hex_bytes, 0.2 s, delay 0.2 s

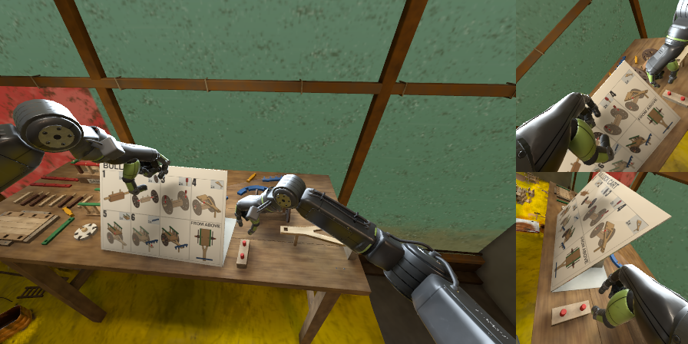R -39 483 374, -14 98 -10, -73 -4 68, 14, tips 15 25 124, 16 66 125, 6 43 74, -10 40 66, -21 39 59. L -268 306 368, 0 100 1, -41 1 -91, 21, tips 16 -22 106, 17 -72 108, 6 -43 74, -10 -40 66, -21 -39 59. Base. Camera 581, 0 58 81, 100 0 0

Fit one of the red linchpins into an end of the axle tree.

8157EC86080384284DD6A800800800800800800800800800800800800800800800800800800800800800C6B800800800800800800800800800800800800800800800800800800
